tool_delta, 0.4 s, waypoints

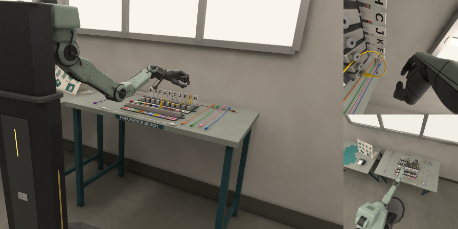R 135 367 1786, 86 37 -36, 45 -19 87, 12, tips 22 34 129, 23 78 131, 8 52 89, -13 49 80. Base. Camera 1400, 2 31 95, 100 -7 0

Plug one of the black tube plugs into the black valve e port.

R489496457503517501499t500500500i500499500m500500500r500500500 B500500500
